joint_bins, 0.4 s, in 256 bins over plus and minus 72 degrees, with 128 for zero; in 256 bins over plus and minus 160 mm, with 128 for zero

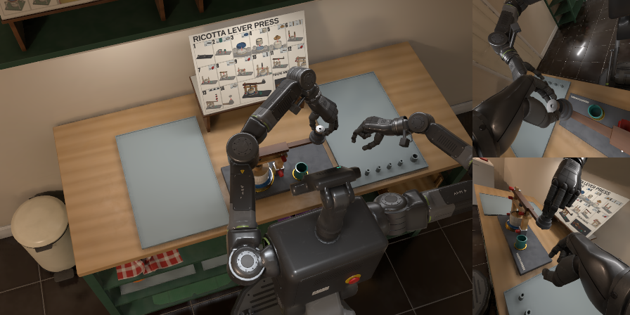R joints 65 103 -66 120 136 -44 -37, 352 -328 181, 1 37 -93, 76 60 25, 15, tips 15 26 124, 15 69 125, 7 43 74, -10 41 66, -22 39 60. L joints 104 -15 -83 45 127 -88 -69, 418 -197 243, 1 4 -100, 68 73 3, 24, tips 16 -27 125, 24 -65 125, 6 -66 126, -10 -42 56, -22 -42 51. Torso joints 258. Base. Camera -410 425 1708, 48 -19 -86, -35 -94 1

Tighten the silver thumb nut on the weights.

128 128 128 128 128 128 128 40 128 128 128 128 128 128 128 128 128 128 128 128 128 128 128 129 137 126 147 123 145 154 81 128 131 128 128 125 128 128 124 128 128 128 128 128 128 128 128 128 128 128
